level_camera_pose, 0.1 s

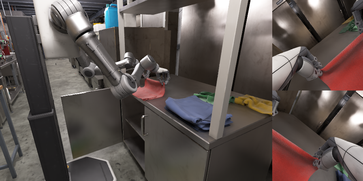R 198 320 1096, 21 97 13, 83 -25 51, 0, tips 17 39 135, 26 56 136, 5 55 137, -11 51 131. L 87 322 1301, 23 97 9, -90 25 -36, 0, tips 17 -39 135, 26 -54 136, 7 -55 137, -11 -52 132. Base. Camera 1280, -1 32 95, 100 2 0
R549580524521597513583475551000t500500500i500500500m500500500r500500500 L522581575523597509410525464000t500500500i500500500m500500500r500500500 B500500500

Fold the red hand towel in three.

R545579521527595517581468549000t505538481i494478490m501486492r500501500 L517579573531594512412533465000t505462481i492522489m499514492
